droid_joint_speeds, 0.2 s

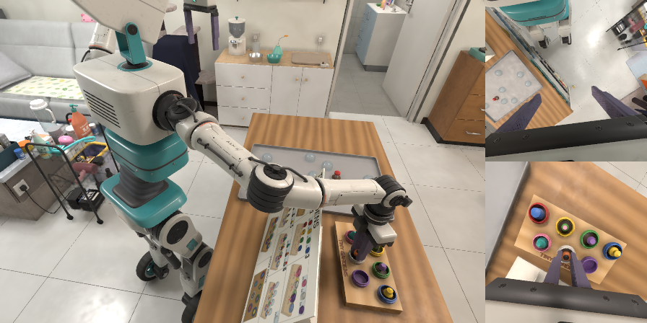R joints 110 104 -121 66 -90 78 5, 224 -735 60, 0 0 -100, -65 -76 0, 21. L joints 143 15 -114 72 140 -101 51, 431 89 468, 0 0 -100, 0 100 0, 128. Torso joints 388. Base. Camera -345 -760 781, 60 50 -63, 64 -77 0

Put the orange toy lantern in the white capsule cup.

[0.00, 0.00, 0.00, 0.00, 0.00, -0.01, 0.00, 0.74, 0.00, 0.00, 0.00, 0.00, 0.00, 0.00, 0.00, 0.00, 0.000, 0.000, 0.000, 0.00]
